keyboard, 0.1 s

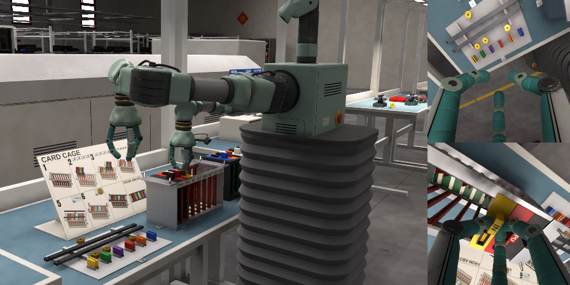R -109 432 1632, -4 100 -2, -57 -4 -82, 5, tips 0 -18 145, 5 5 144, -3 5 145. L -256 312 1346, 0 100 0, 56 0 83, 34, tips 0 25 147, 21 -12 147, -22 -12 147. Base. Camera 627, 0 20 98, 100 -2 0

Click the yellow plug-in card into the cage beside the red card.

R> f1 s1 z48
